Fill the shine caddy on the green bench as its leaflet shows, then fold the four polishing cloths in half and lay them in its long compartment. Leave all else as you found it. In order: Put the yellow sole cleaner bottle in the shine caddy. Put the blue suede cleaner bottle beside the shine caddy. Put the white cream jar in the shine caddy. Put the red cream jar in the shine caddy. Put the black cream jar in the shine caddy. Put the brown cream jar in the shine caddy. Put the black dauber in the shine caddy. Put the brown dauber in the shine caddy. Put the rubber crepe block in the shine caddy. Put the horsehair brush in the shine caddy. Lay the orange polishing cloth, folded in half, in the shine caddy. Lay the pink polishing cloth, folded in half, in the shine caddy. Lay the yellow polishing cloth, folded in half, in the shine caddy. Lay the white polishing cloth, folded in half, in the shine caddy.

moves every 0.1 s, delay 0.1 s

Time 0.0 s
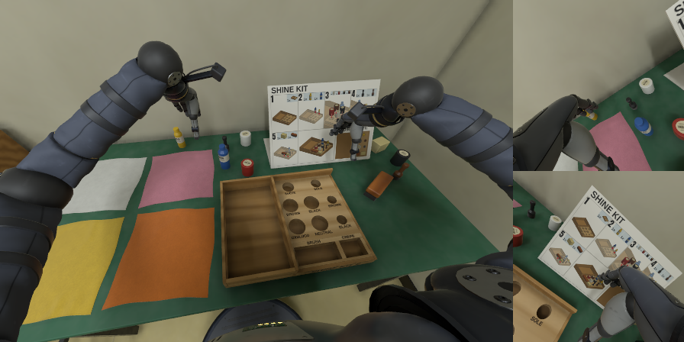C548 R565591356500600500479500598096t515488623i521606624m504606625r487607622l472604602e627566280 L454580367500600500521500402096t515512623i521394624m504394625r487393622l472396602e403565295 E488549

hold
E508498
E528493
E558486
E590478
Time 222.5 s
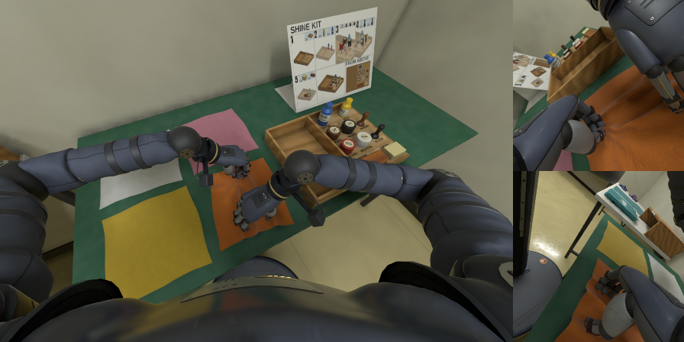C557 R499628288499600499407499462053t515512624i521580626m504580625r488580622l472581610e598592295 L484628326502600501407502463000t516455622i520442626m504444625r488449622l473446609e386575290 E497557

Rt500502500i500499500
Rt500503500
Rt500504500
hold
Rt500503500
Rt500503500i500499500m500499500r500499500
Rt500507500i500496500m500498500r500494500l500495500
R500501500t501515498i500492499m500496499
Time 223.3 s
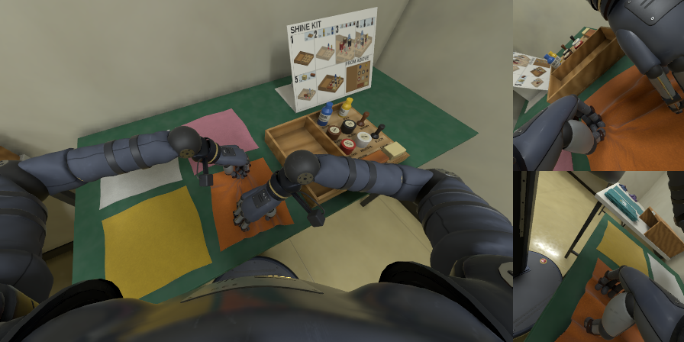C557 R499628288499600499407499462048t515515624i521579626m504579625r488578622l472580610e599592295 L484628326502600501407502463000t516455622i520442626m504443625r488449622l473446609e386575290 E497557

Rt502529493i500484497m500492498r500495500l501495500
Rt504538486i500479494m501487497r500496500l501495500
Rt503528490i500483496m501488498r500494500l500494500
Rt498481506i500508503m500502502r500498500l500500499
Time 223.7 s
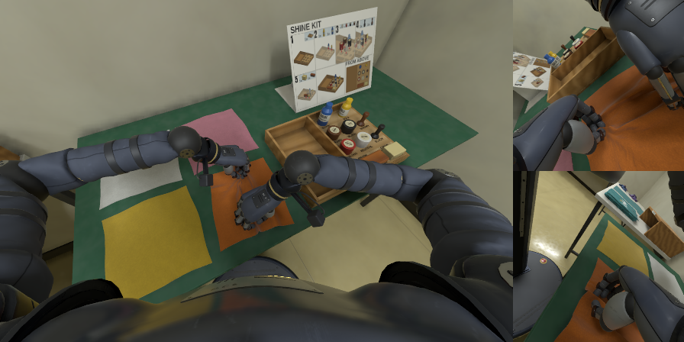C557 R499628288499600499407499462002t518547616i521560622m504568623r488572622l473574610e599592295 L484628326502600501407502463000t516455622i520442626m504443625r488449622l473446609e386575290 E497557

Rt497471509i500511504m499505503l500501500
Rt497471508i500511503
Rt499490502i500506501m500501501r500501500
Rt500495500i500503500
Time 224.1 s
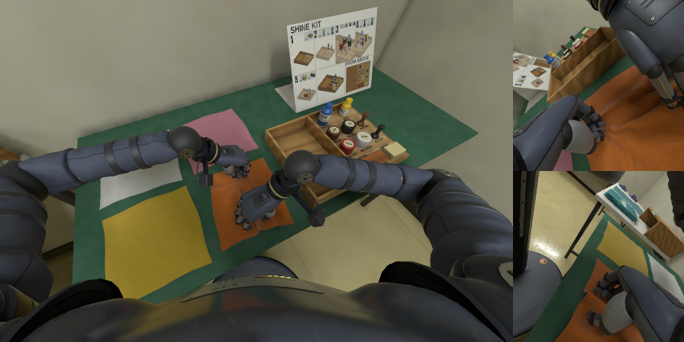C557 R499628288499600499407499462033t515523625i521572626m504571625r488571622l473574610e599592295 L484628326502600501407502463000t516455622i520442626m504443625r488449622l473446609e386575290 E497557

Rt500500501i500497500m500497500r500498500l500499500
Rt500507499i500495499m500498499r500494500l500493500
Rt501516497i500491498m500496499
Rt502525492i499488497m500495498r500496500
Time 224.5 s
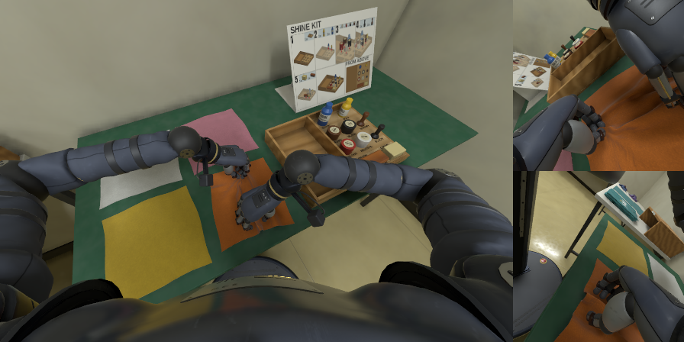C557 R499628288500600500407499462028t515525625i521568625m504569625r487567622l472570610e598592295 L484628326502600501407502463000t516455622i520442626m504443625r488449622l473446609e386575290 E497557

Rt502516495i500493498m500497499r500498500l500498500
Rt499487503i500505502m500502501r500503500l500504500
Rt498485505i500506502m500502501r500498500l500498500
Rt499487504i500504502m500500501r500501500l500501500
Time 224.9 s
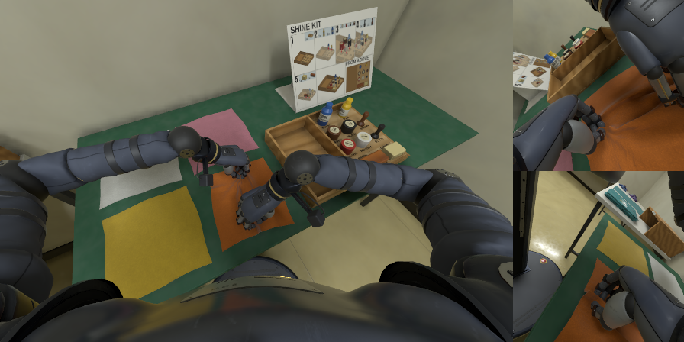C557 R499628288499600499407499462014t516536622i521563624m504567624r487566622l472569610e599592295 L484628326502600501407502463000t516455622i520442626m504443625r488449622l473446609e386575290 E497557

Rt500497501r500497500l500496499
Rt501509498i500495499m500498500r500496500l500496499
Rt502523492i500489496m500494498l500496500
Rt503529488i500485495m500492497
Rt504529485i499484494m500491497r500498500l500498500
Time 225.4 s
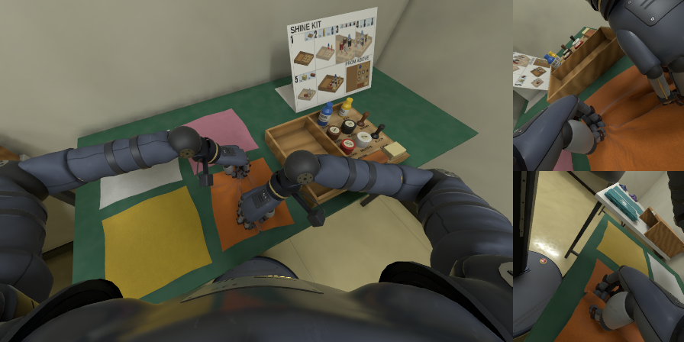C557 R499628288499600499407499462007t516540621i521559624m504564625r488562622l472564609e599592295 L484628326502600501407502463000t516455622i520442626m504443625r488449622l473446609e386575290 E497557

Rt504527484i499482493m501492497r500498500l500498500
Rt504527484i499481492m501493498r500497500l500497500
Rt505528483i499479492m501493498r500497500
Ri498478491m500492497r500497500l501497500
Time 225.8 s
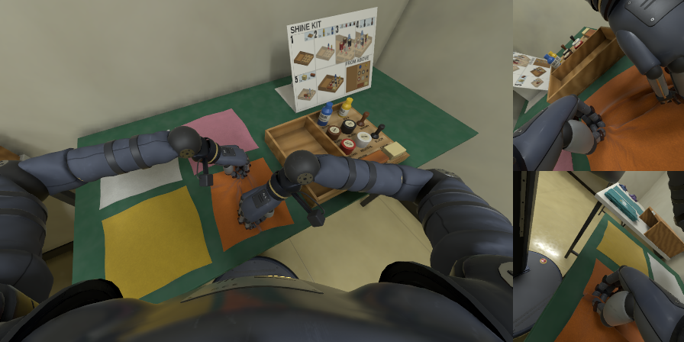C557 R499628288499600499407499462000t516547620i521559624m505559623r488559622l472561609e599592295 L484628326502600501407502463000t516455622i520442626m504443625r488449622l473446609e386575290 E497557

Rt505529482m500491497r500497500
Ri498477490l500497500
Rt505527482i492483492m500490496r500497500l500497500
Rm500489496
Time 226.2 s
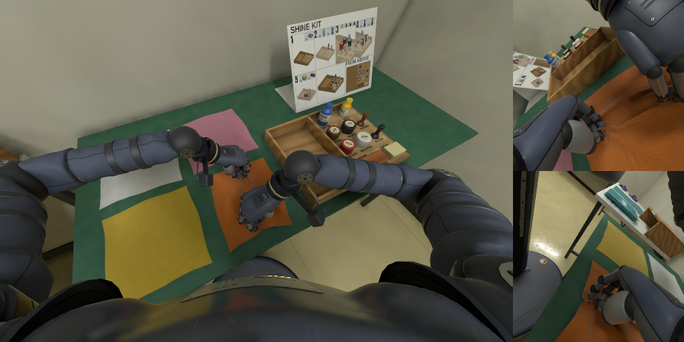C557 R499628288499600499407499462000t515550619i528553623m504559624r488556622l473558609e599592295 L484628326502600501407502463000t516455622i520442626m504443625r488449622l473446609e386575290 E497557

Rt508526483i497481491m501488495
Ri503479490l500499500
Ri501478490m501486494r500499500
Rt511526483l500499500
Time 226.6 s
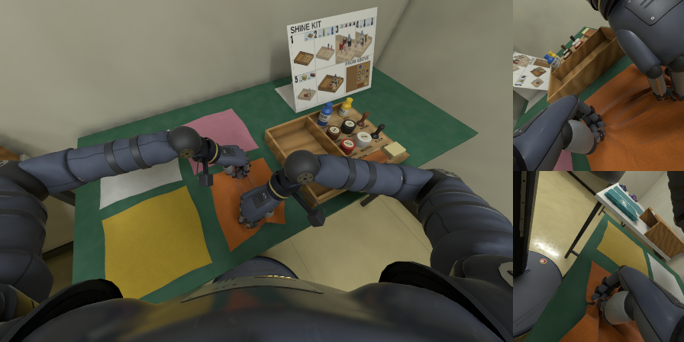C557 R499628288499600499407499462000t509552618i520554624m504561626r487554622l472555609e599592295 L484628326502600501407502463000t516455622i520442626m504444625r488449622l473446609e386575290 E497557

hold
Rm502485494r500498499l500499500
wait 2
R501500500m500485493r500499500 L500498500
R501498499 L500496500
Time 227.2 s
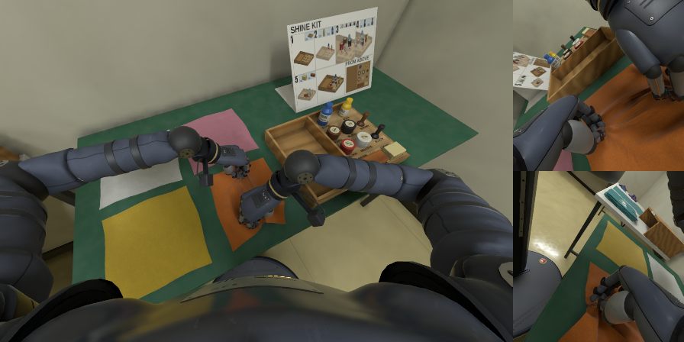C557 R499628289499600500407499462000t510553618i523551623m504561626r487553622l472554609e599592295 L484628326502600500407502463000t516455622i520442626m504443625r488449622l473446609e386575290 E497557

R500494499 L500494500
R500491500t511526484m502485493 L500491500
R500489500 L500488500
R500487500 L500487500
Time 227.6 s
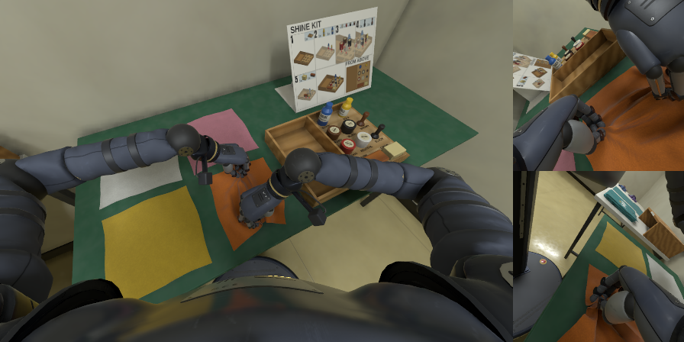C557 R499626288499600499407499462000t510553618i523552624m503561626r487553622l472554609e598591296 L484625326502600501407502463000t516455622i520442626m504443625r488449622l473446609e386574290 E497557

R500483500t510526483m501484493 L500485500
R500481500 L500482500
R500481500r500499500 L500481500
R500482500i497481490l500499500 L500481500
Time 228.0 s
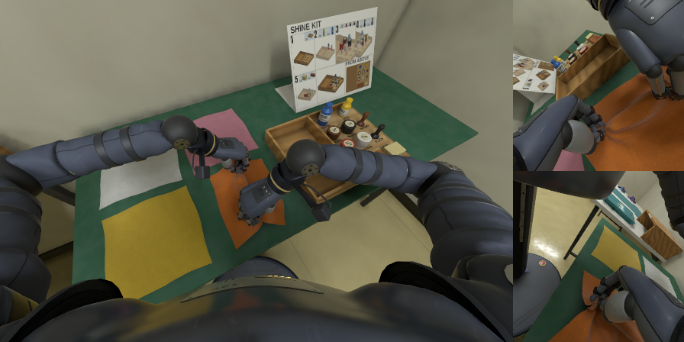C557 R499618288499600500407499462000t510553618i523552624m503561626r487553622l472554609e598588299 L484618326502600501407502463000t516455622i520442626m504443625r488449622l473446609e386571291 E497557

R500481500 L500481500
R500481500 L500482500
R500481500 L500481500
R500482500 L500481500
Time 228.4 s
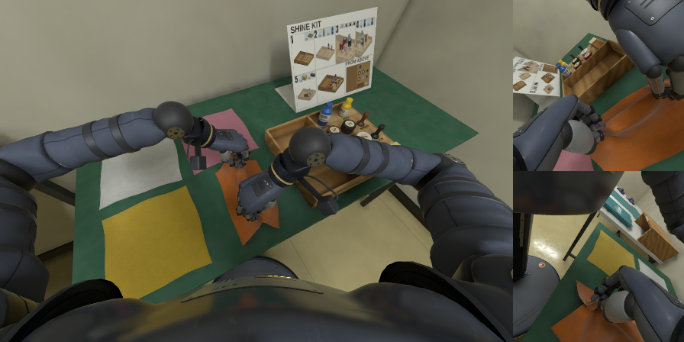C557 R499610288499600500407499462000t509553618i521553624m503561626r487552622l472553609e596584302 L484610326502600501407502463000t516455622i520442626m504443625r488449622l473446609e386567292 E497557

R500481500 L500481500
R500481499 L500482500
R500481500 L500482500
R500481500 L500481500
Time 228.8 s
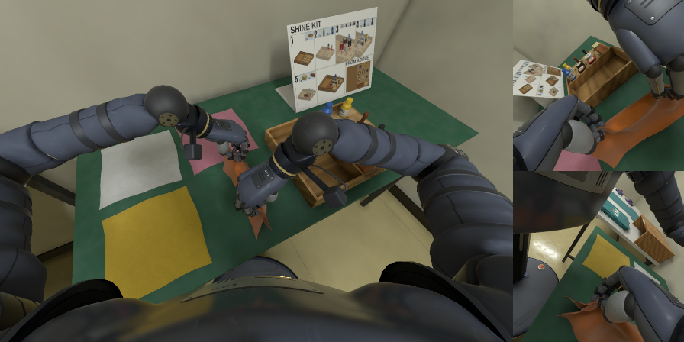C557 R499602288499600499407499462000t509553618i521553624m503561626r487552622l472553609e595580305 L484602326502600501407502463000t516455622i520442626m504443625r488449622l473446609e386564293 E497557

R500481500 L500481500e501488503
R500482500 L500481500e501487503
R500484500 L500483500
R500485500 L500485499
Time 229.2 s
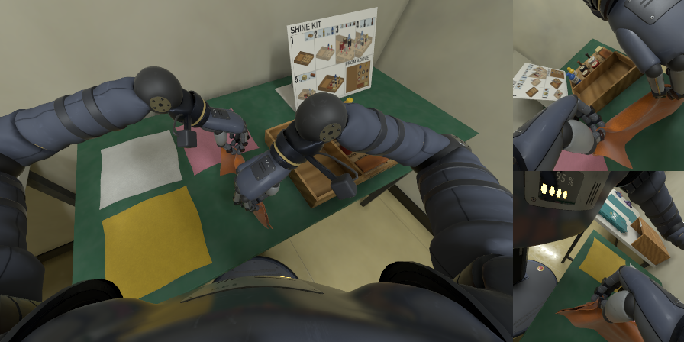C557 R499595288499600500407499462000t509553618i521553624m503561626r487552622l472553609e594577307 L484594326502600501407502463000t516455622i520442626m504443625r488449622l473446609e386560294 E497557

R500487500 L500488500
R500490500 L501490500
R500492500 L501493500
R500494500 L500494500
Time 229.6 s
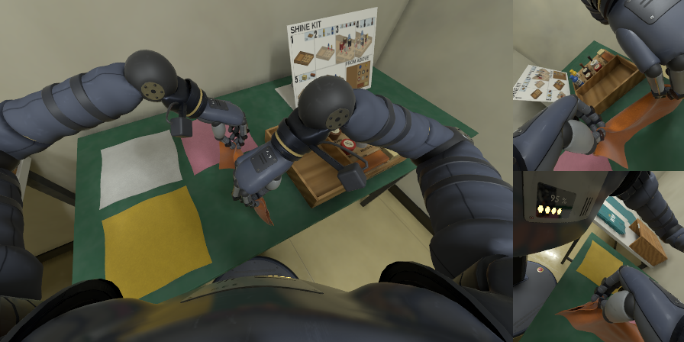C557 R499589288499600500407499462000t509553618i521553624m503561626r487552622l472553609e592573309 L484589326502600501407502463000t516455622i520442626m504443625r488449622l473446609e386557295 E497557

hold
hold
hold
hold
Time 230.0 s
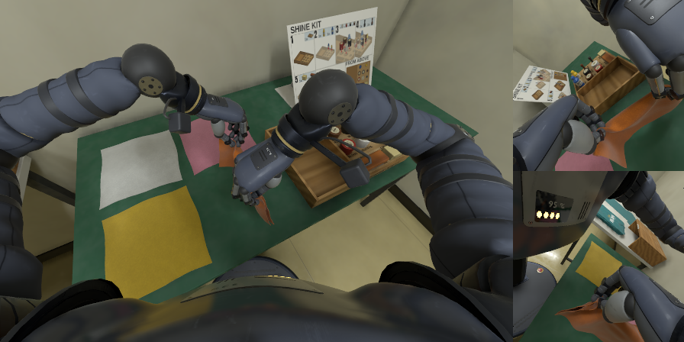C557 R499588288499600499407499462000t509553618i521553624m503561626r487552622l472553609e592572309 L484587326502600501407502463000t516455622i520442626m504443625r488449622l473446609e386557295 E497557

hold
hold
hold
hold
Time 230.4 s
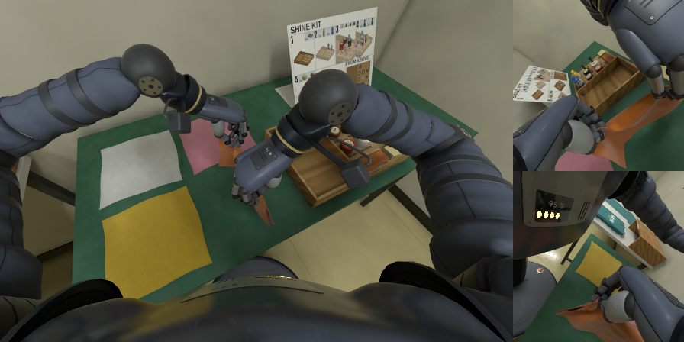C557 R499588288499600499407499462000t509553618i521553624m503561626r487552622l472553609e592572309 L484587326502600501407502463000t516455622i520442626m504443625r488449622l473446609e386557295 E497557

hold
hold
hold
hold
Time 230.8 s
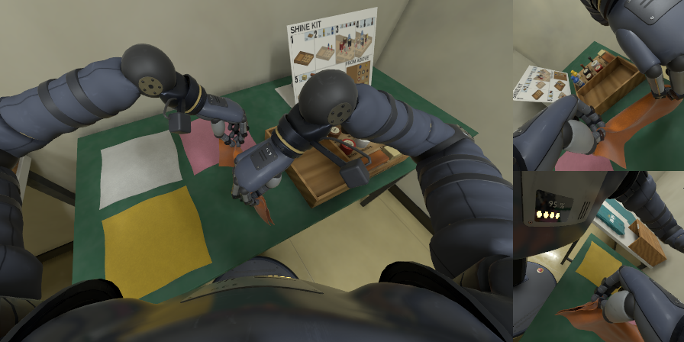C557 R499588288499600499407499462000t509553618i521553624m503561626r487552622l472553609e592572309 L484588326502600501407502463000t516455622i520442626m504443625r488449622l473446609e386557295 E497557

hold
hold
hold
R502498501 L502498502
R504497504 L503497504500499500500
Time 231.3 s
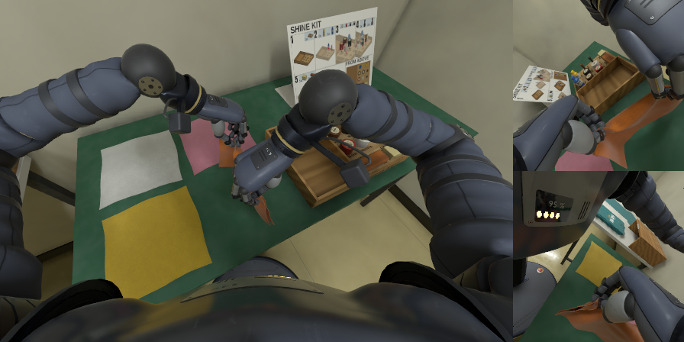C557 R500587289499600499407499462000t509553618i521553624m503561626r487552622l472553609e592572309 L485587326502600500407502463000t516455622i520442626m504443625r488449622l473446609e387556295 E497557

R506495507500499500500 L505495506
R507494509500498501500 L506493509500498500500
R509492511500498501500 L507491511500498500500
R511491512500498500500 L509490513500498500500
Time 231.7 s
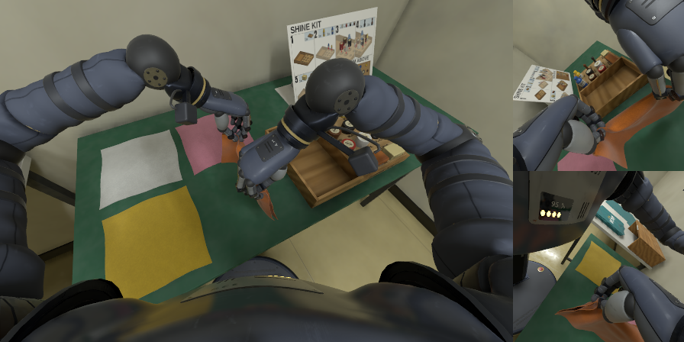C557 R503585292499600499408498460000t509553618i521553624m503561626r487552622l472553609e595571308 L487584330502600500408502460000t516455622i520442626m504443625r488449622l473446609e390555298 E497557

R513490515500498500500 L511489515500497500500
R515489517500498500500 L513488517501497500500
R517489518500498500500 L515489517501497500500
R518491517500498500500 L517491516
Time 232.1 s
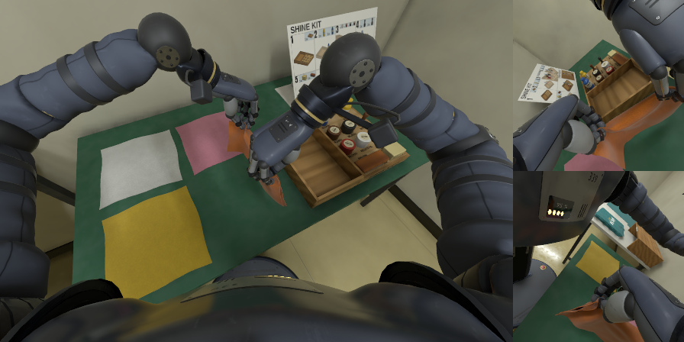C557 R509580299499600499410498457000t509553618i521553624m503561626r487552622l472553609e599569306 L492580337502600501410502457000t516455622i520442626m504443625r488449622l473446609e396552303 E497557

R519493515500498500500 L519495514500499500500
R521496514 L521498512
R523498513 L522499512
R524500512 L523499512e521494511
